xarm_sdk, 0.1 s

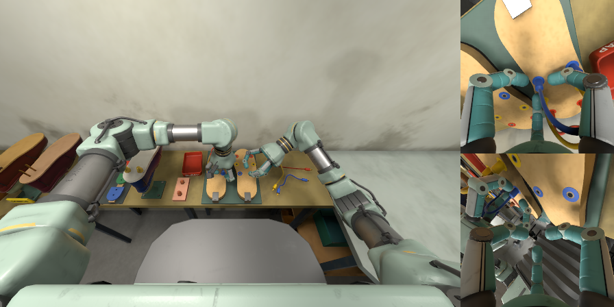R 435 -71 90, -35 76 -55, -80 -54 -24, 29, tips 0 -23 133, 19 11 133, -20 11 132. L 468 28 39, 5 2 -100, -5 100 2, 33, tips 0 26 133, 20 -11 132, -22 -12 132. Base. Head 0 49. Camera 105 -2 581, 66 0 -75, 0 -100 0
right.set_servo_cartesian([435.5, -70.9, 90.2, -155.9, 53.2, -36.3])
right.set_gripper_position(174)
right.move_thumb(0.0, -22.9, 132.5)
right.move_index(19.3, 11.0, 132.8)
right.move_middle(-19.5, 11.3, 132.4)
left.set_servo_cartesian([468.1, 28.1, 39.0, 178.7, 3.1, -177.1])
left.set_gripper_position(199)
left.move_thumb(0.0, 25.8, 132.9)
left.move_index(19.6, -11.4, 132.5)
left.move_middle(-22.2, -12.5, 132.5)
base.move(0.0, 0.0, 0.0)
head.move(0.0, 48.7)

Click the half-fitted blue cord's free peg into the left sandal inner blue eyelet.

right.set_servo_cartesian([435.5, -70.6, 90.2, -155.9, 53.1, -36.3])
right.set_gripper_position(176)
right.move_thumb(0.0, -23.2, 132.7)
right.move_index(19.6, 11.1, 132.9)
right.move_middle(-19.7, 11.3, 133.1)
left.set_servo_cartesian([462.1, 26.6, 71.2, 178.8, 3.0, -177.0])
left.set_gripper_position(192)
left.move_thumb(0.0, 26.8, 133.5)
left.move_index(20.3, -11.4, 132.0)
left.move_middle(-20.5, -11.5, 132.4)
base.move(-0.1, -0.1, 0.0)
